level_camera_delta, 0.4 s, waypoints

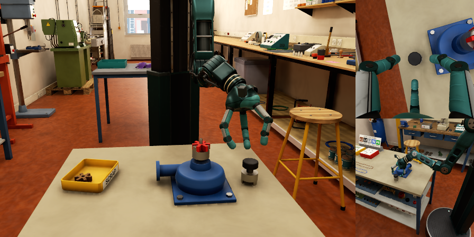R 187 297 767, 9 88 -46, -75 36 55, 74, tips 0 -45 152, 40 23 152, -40 23 152. Base. Camera 403, 0 29 96, 100 0 0

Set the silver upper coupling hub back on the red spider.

R504514481532498507488t500506500i494497500m506497500 B500500500
